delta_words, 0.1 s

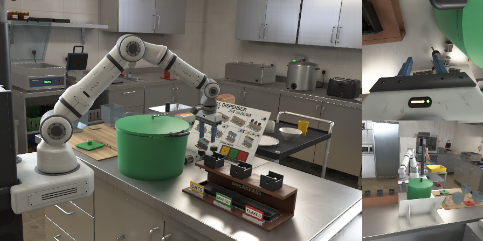R 139 461 1544, 2 99 14, -72 -9 69, 54. Base. Camera 641, 1 25 97, 100 -5 0

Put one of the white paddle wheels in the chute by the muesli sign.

R left 4 down 12 away 56 ccw 1 tipleft 2 B500500500
